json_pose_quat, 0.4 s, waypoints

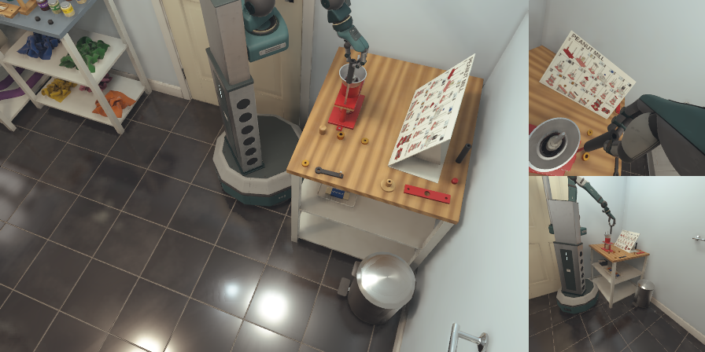R 246 -377 1101, -4 5 -100, 43 -90 -6, 13, tips 15 31 124, 24 59 125, 7 59 125. Base. Camera -406 -1247 2125, 16 49 -86, 92 -40 -6
{"arm": {"position": [0.246, -0.377, 1.101], "rotation": [0.027, -0.975, -0.222, 0.014], "gripper": 0.013, "thumb": [0.015, 0.031, 0.124], "index": [0.024, 0.059, 0.125], "middle": [0.007, 0.059, 0.125]}, "base": [0.000, 0.000, 0.000]}

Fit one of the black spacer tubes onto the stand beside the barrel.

{"arm": {"position": [0.246, -0.377, 1.043], "rotation": [0.028, -0.975, -0.222, 0.014], "gripper": 0.000, "thumb": [0.017, 0.048, 0.118], "index": [0.022, 0.050, 0.122], "middle": [0.006, 0.050, 0.120]}}
